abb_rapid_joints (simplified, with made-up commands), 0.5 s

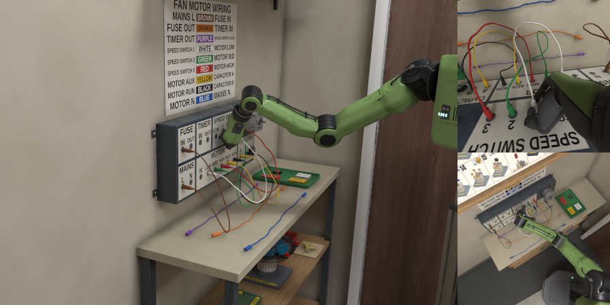R joints 37 40 78 -96 -105, 532 -615 276, 7 -96 -26, 23 27 -93, 8, tips 20 30 107, 18 61 108, 7 45 63, -10 44 55. Torso joints 816. Base. Camera 1150 919 647, -37 -89 -25, -93 38 2
MoveAbsJ [37.3,40.0,78.0,-95.8,-105.3], v10, fine, tool0;
g_MoveTo 7.6;
Set_thumb [20.5,30.5,107.1];
Set_index [18.0,61.1,108.4];
Set_middle [6.6,45.1,62.6];
Set_ring [-9.9,43.6,55.5];
Set_torso [816.4];
Set_base [0.0,0.0,0.0];

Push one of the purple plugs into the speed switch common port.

MoveAbsJ [36.5,39.2,82.3,-99.4,-104.5], v40, fine, tool0;
g_MoveTo 7.7;
Set_thumb [17.6,31.1,106.0];
Set_index [18.1,62.7,108.0];
Set_middle [6.6,43.9,73.1];
Set_ring [-9.9,41.1,64.5];
